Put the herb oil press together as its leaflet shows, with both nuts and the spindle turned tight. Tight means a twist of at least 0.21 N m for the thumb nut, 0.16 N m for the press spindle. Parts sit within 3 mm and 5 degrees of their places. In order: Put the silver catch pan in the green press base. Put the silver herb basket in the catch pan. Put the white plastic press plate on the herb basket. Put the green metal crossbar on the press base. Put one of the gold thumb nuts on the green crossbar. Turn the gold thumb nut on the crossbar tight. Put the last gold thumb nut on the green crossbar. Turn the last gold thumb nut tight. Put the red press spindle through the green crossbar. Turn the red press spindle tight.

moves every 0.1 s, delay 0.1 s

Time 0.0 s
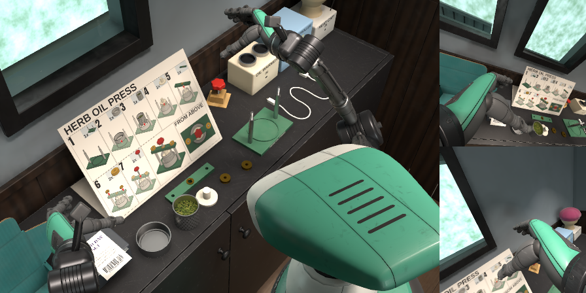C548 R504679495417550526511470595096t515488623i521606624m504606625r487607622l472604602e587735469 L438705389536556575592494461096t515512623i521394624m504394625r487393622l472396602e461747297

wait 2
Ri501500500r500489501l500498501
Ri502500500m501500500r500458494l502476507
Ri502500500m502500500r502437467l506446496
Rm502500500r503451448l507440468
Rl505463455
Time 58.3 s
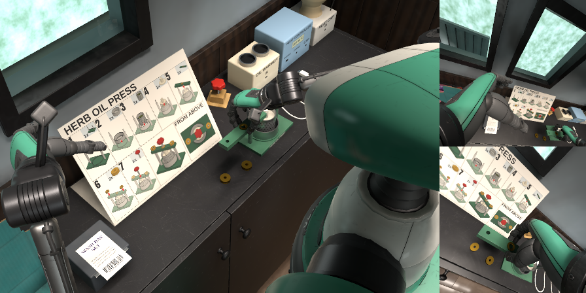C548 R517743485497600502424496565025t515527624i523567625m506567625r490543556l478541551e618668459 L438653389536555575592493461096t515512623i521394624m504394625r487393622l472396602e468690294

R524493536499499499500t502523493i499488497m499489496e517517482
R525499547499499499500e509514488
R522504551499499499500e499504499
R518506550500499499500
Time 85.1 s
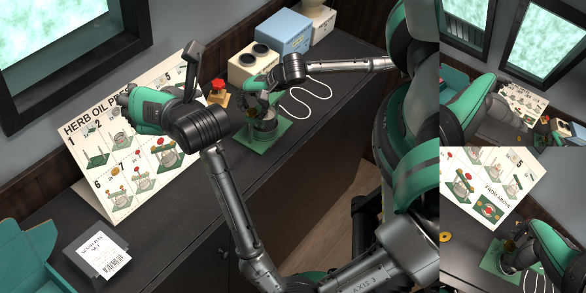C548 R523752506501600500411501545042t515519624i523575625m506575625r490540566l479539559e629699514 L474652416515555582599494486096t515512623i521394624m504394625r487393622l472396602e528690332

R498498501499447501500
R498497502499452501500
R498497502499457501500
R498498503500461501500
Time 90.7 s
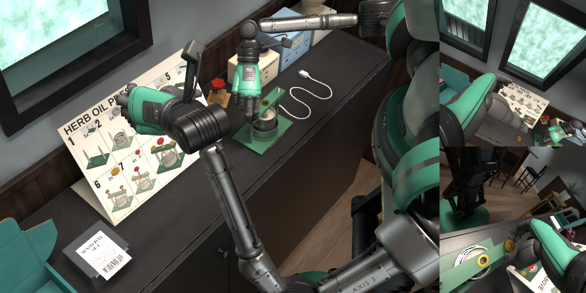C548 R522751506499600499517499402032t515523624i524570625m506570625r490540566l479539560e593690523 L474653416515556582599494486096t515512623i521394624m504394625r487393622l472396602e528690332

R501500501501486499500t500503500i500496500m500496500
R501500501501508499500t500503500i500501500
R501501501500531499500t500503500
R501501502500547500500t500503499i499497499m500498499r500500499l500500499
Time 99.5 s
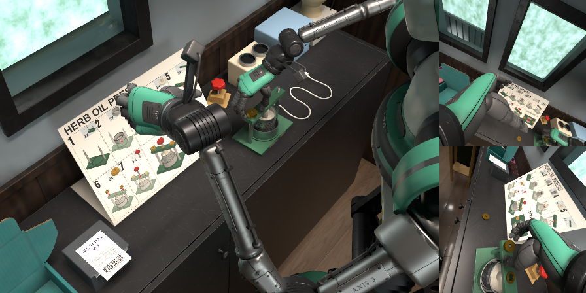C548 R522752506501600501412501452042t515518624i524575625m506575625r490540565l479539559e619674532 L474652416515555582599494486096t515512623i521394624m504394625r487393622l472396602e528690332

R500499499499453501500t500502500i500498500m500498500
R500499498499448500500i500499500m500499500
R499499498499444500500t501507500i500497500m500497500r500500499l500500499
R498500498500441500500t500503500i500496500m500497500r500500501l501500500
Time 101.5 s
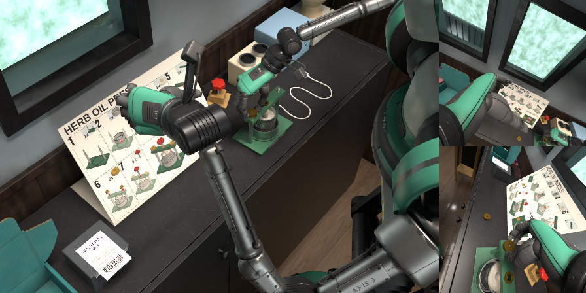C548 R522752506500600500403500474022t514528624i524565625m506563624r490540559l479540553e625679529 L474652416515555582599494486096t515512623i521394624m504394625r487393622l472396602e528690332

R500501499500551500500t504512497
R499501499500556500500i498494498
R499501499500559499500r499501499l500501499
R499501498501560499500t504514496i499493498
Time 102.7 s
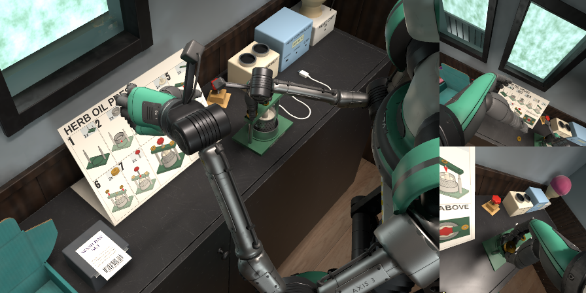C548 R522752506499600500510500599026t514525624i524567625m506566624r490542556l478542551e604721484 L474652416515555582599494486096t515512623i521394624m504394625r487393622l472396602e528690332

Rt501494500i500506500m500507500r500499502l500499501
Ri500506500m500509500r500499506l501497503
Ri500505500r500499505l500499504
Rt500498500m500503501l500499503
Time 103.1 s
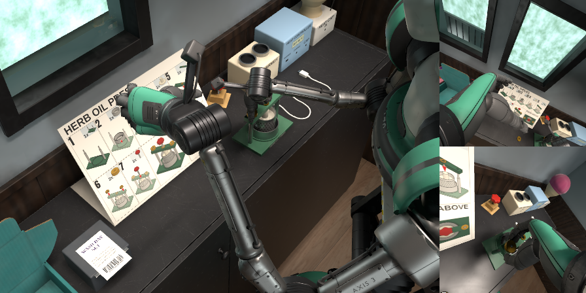C548 R522752506500600500511500599039t515520624i524573625m506574624r490540560l478540553e603721483 L474652416515555582599494486096t515512623i521394624m504394625r487393622l472396602e528690332

R500500500500494500500m500500501r500500502l500500505
R501500500500484500500r500500502
R501500501500469500500r500500502l501500504
R501499502500454501500r500500502e541483537
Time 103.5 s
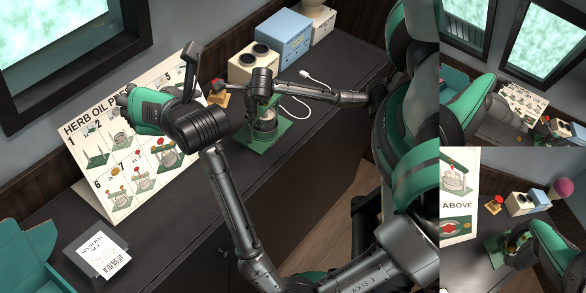C548 R522752506500600500496500600041t515519624i524575625m506575625r490540563l478539558e609720487 L474653416515555582599493486096t515512623i521394624m504394625r487393622l472396602e528690332

R501499502500445501500r500500502
R501499501500441501500r500500502
R501499501500441501500e537455551
R500498501500441501500
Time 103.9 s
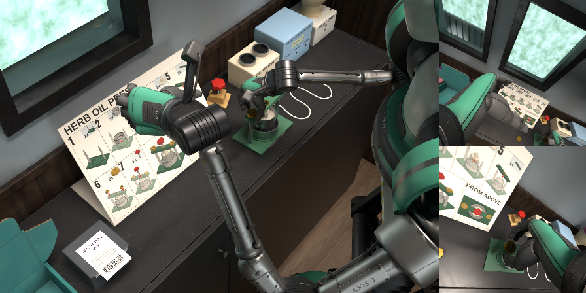C548 R522752506501600500427500569041t515519624i524575625m506575625r490540565l479539560e626707507 L474652416515555582599494486096t515512623i521394624m504394625r487393622l472396602e528690332

R499498501499443501500
R499498501499445501500
R499498501499450501500
R498497502499456501500
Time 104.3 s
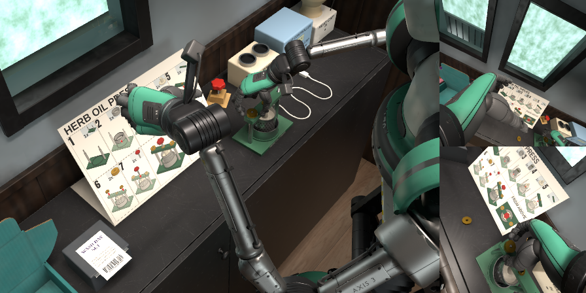C548 R523752505501600501400501496041t515519624i524575625m506575625r490540566l479539560e626682527 L474652416515555582599494486096t515512623i521394624m504394625r487393622l472396602e528690332

R498498503499461501500
R499498504500462501500
R499499502500458500500
R499499500499454500500t500501500m500499500
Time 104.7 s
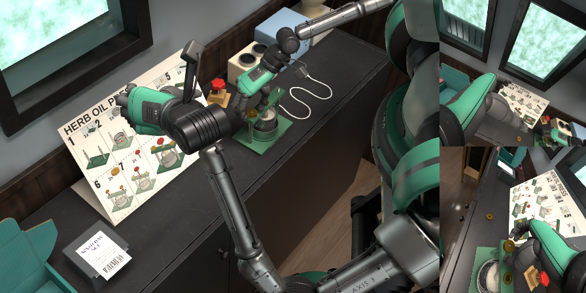C548 R522752506500600501418501443041t515519624i524575625m506575625r490540566l479539560e617676531 L474653416515555582599494486096t515512623i521394624m504394625r487393622l472396602e528690332

R499499498499449501500t500502500
R499499498499444501500t501507499i500497500m500497499r500500499l500500499
R499499498500441500500t500503500m500497500r499500500l500499500
R499499499500441500500t500503500i500492500m500495500
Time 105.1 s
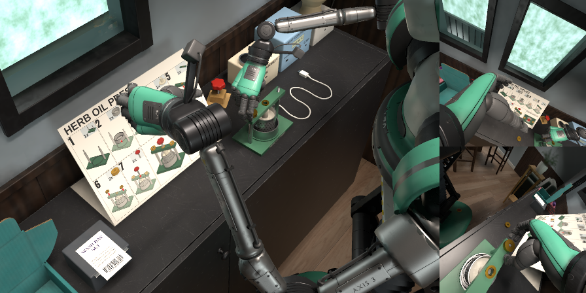C548 R522752506499600500477499403036t515523624i524573625m506573625r490540565l479539559e603689526 L474652416515556582599494486096t515512623i521394624m504394625r487393622l472396602e528690332

R499499500501450500500t500502500i500496500r500500501
R500499500501464499500t500503500i500496500m500495500
R501500501501486499500i500499500m500495500
R501500501501508499500t500503500i500501500l500501500
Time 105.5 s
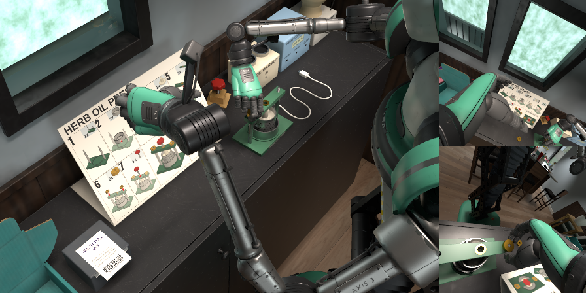C548 R522751506500600499538499408028t515525624i524568625m506567625r490540566l479538560e590691522 L474653416515555582599494486096t515512623i521394624m504394625r487393622l472396602e528690332

R501501502501531500500t500503500i500501500
R501501502501548500500t500502500i499498500
R502500502500557500500t501507498i499495499m500497498r500500498l500500498e550484515
R501499501500559500500t501512497i499492498m500493497r500500497l501500497
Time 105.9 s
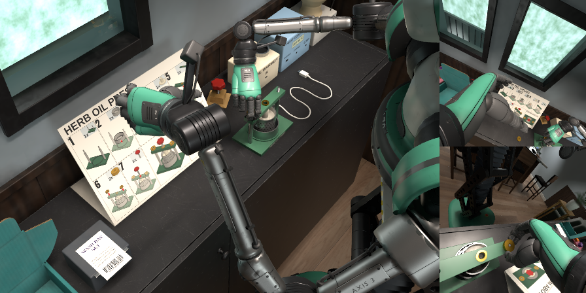C548 R522752506500600501492501400025t515527624i524569625m506566625r490540566l478539560e604688526 L474652416515555582599493486096t515512623i521394624m504394625r487393622l472396602e528690332

R501499502500556500500t502512497m500492497r500500497
R500499502500552501500t502512497i499492498m500491497r500500497l501501497
R500499501500548501500r500500497
R500499500500544501500r500500497l500500498e516471508
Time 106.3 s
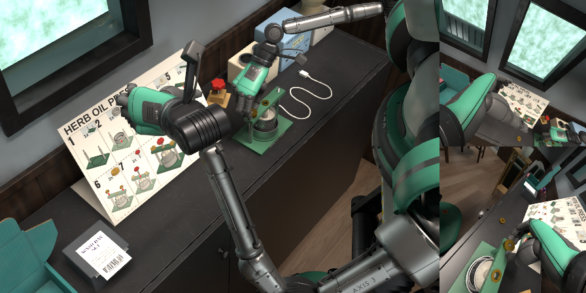C548 R522752506501600501425501434022t515529624i524568625m506564625r490540562l479540556e618676531 L474652416515555582599494486096t515512623i521394624m504394625r487393622l472396602e528690332

R500499498499541501500m499493498r500500497l500500498e519501496
R500500497499541501500e526533481
R501500498500546500500t502514496m500495498r500501497l500501498
R501500499501552500500
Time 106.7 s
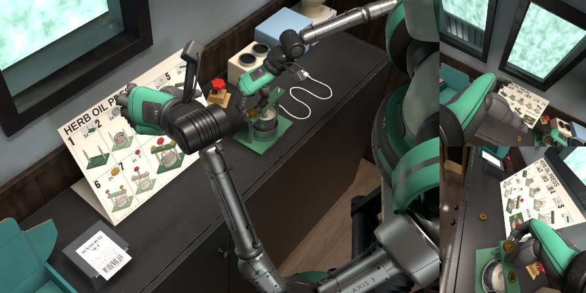C548 R522752506500600499401500487022t513528624i524566625m506563625r490540559l479540554e627684526 L474653416515556582599494486096t515512623i521394624m504394625r487393622l472396602e528690332

R500501499501556500500
R499501498500559500500t504514497m500494498r499501499l500501498
R498500498500559499500
R498501498500559499500
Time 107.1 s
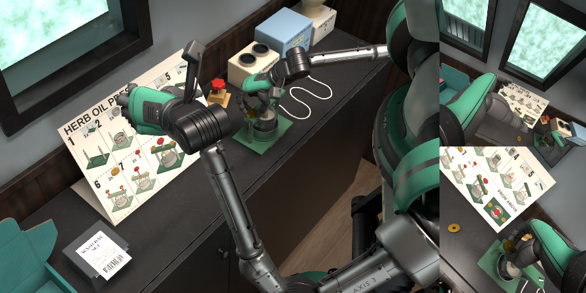C548 R523752506499600499421500561022t513528624i524566625m506563625r490541557l478542551e625709504 L475652416515555582599494486096t515512623i521394624m504394625r487393622l472396602e528690332

R497501498501559499500t505514496m500495498r500502499
R497501497501557499500t504510498i500497500m500497499r500501499e449527455
R497500497500546499500t501504499i500499500m500499500r500499500
R497500497500530499500t501500500i500501500m500501500
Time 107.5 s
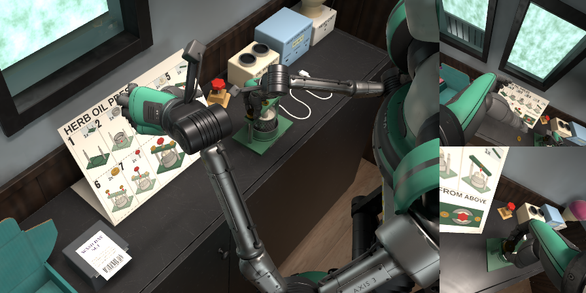C548 R523752506499600500489500599022t513527624i524566625m506563625r490542556l478542551e608720487 L475652416515555582599494486096t515512623i521394624m504394625r487393622l472396602e528690332

R497501498500507499500t501499500i500501500m500501500
R498501499500485499500t502498500i500502500m500501500
R499500500500464500500t501498500i500503500m500501500
R500500500499449500500t501495500i500506500m500506499r500500502l500499501e543480540
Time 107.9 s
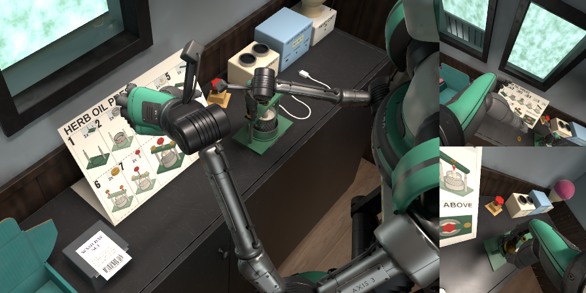C548 R522752506500600500491500600027t513525624i524567625m506566625r490541556l478542551e611720489 L474653416515555582599493486096t515512623i521394624m504394625r487393622l472396602e528690332

R501500500500442500500t501493500i500507500m500510499r500500504l500499503
R501499500500441500500t502495500m500507500r500501505l501497504
R501499501499441500500r500499505l501499505e533451553
R500498501499441501500r500499505
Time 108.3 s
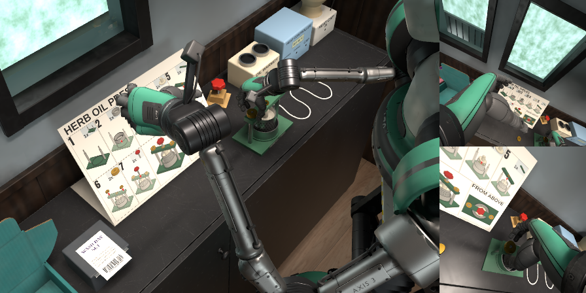C548 R522752506500600501422500563041t514519624i524575625m506575625r490541561l479539554e627705509 L474652416515555582599494486096t515512623i521394624m504394625r487393622l472396602e528690332

R500499501499443501500l500500502
R499499500499446501500r500500502l500500502
R499498501499452501500r500500502
R498498502499458501500l500500502
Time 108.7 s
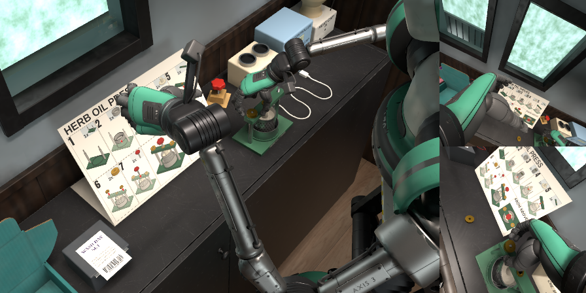C548 R522752505501600500401501489042t515518624i524575625m506575625r490540565l478539558e625679528 L474652416515555582599494486096t515512623i521394624m504394625r487393622l472396602e528690332

R498498503500462500500
R499498503500460500500
R500499501499456500500
R500499499499452501500t500503500i500497500m500498500l501500500
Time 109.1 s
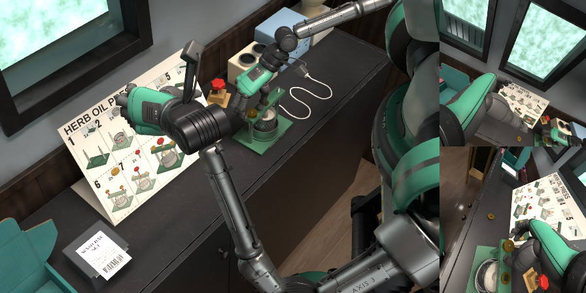C548 R522752506501600501422501438042t515518624i524575625m506575625r490540566l478539559e617678531 L474653416515555582599494486096t515512623i521394624m504394625r487393622l472396602e528690332

R499499498499447501500t500504500i500499500m500499500r500500499
R499500498499443500500t500508499i499497500m500497499r500500497l501500498
R499500498500441500500t500504500i500496500m500496500r500500499l500499500
R499499499501443500500t500503500r500500501l500500501
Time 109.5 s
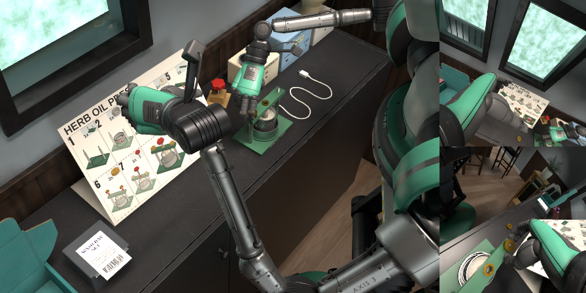C548 R522752506499600499485499401034t515524624i523572625m506572624r490540565l479539558e600689525 L474652416515556582599494486096t515512623i521394624m504394625r487393622l472396602e528690332

R499499500501455500500t500502501i500496500m500497501
R500499500501472499500i500496500m500496500
R501500501501495499500t500503500i500501500m500496500
R501500501501517499500i500499499m500499499
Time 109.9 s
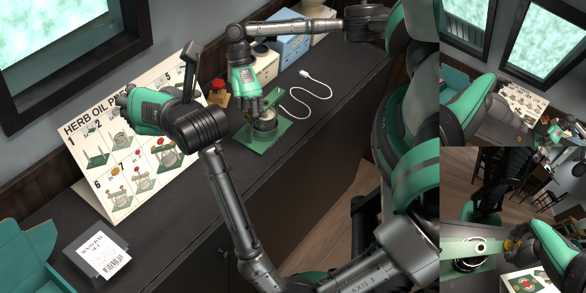C548 R522752506499600500539500408027t515526625i524569625m506567625r490540566l479539560e590691522 L474653416515555582599494486096t515512623i521394624m504394625r487393622l472396602e528690331

R502500502500538499500t500508498i499496499m500498499r500500497l500500498
R501500501500552500500t501510497i499494499m500497499
R501500501500558500500m500497499r500500497l501500497e552480516
R501500501500559500500t503510498i499494499m500496499r500500497
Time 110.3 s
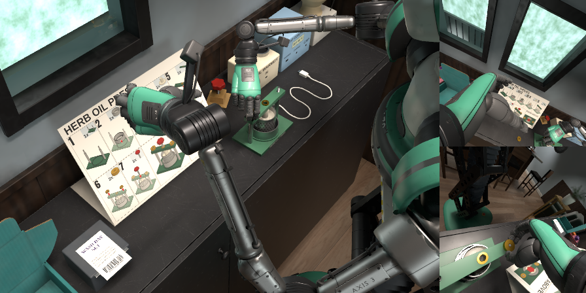C548 R522752506500600500484500401023t514529624i524568625m506566624r490540564l479539558e606687527 L474652416515555582599493486096t515512623i521394624m504394625r487393622l472396602e528690332

R501499501500555500500t503511497i499493498r500500497l501501498
R501499501500551501500r500500497l500500498
R500500500500546501500t503512497i499490498m500494498r500500497l500500498e519466510
R500500498500542501500l500500498e516485502
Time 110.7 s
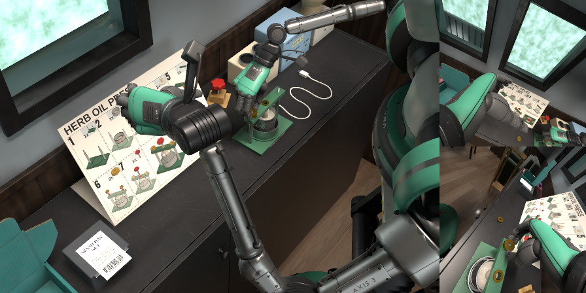C548 R523752506501600500421501439022t515530623i524568625m506565624r490540560l479540555e618673532 L474652416515555582599494486096t515512623i521394624m504394625r487393622l472396602e528690332

R500500497500539501500r500501497l500501498e522517489
R500500498500542500500t503514496i499492498m500497499l500501498e528545475
R500501499500549500500
R500501499500554500500t505514496i499494498r499501499l500501499
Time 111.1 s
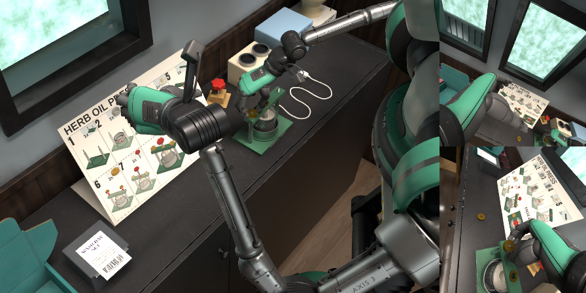C548 R523752506501600500400500493021t513529624i524566625m506563624r490541557l478541552e628687524 L474653416515556582599494486096t515512623i521394624m504394625r487393622l472396602e528690332

R499501498501558500500
R499501498501559499500
R498501498500560499500t506515496r500502499l500500499
R497501498500560499500
